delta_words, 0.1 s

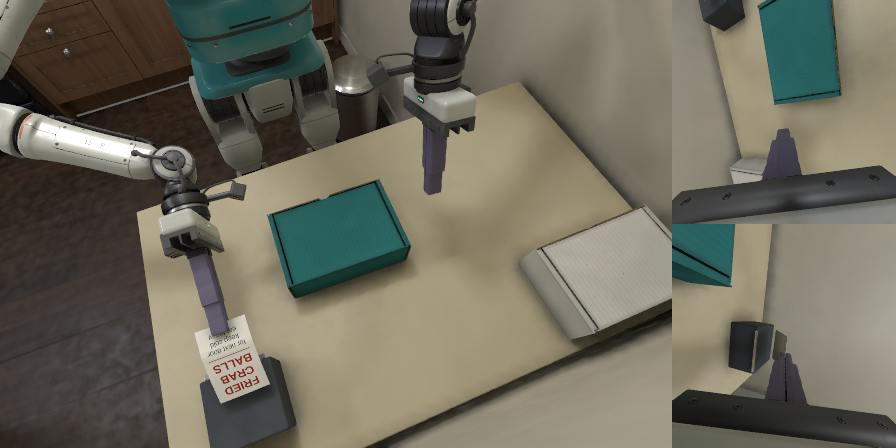R -200 516 91, 33 25 -91, 8 -97 -23, 0. L 136 509 318, 8 90 -42, -28 43 86, 0. Camera 1471, -5 90 44, 100 5 0

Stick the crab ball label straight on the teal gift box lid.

R right 25 up 15 away 36 tipaway 0 L right 0
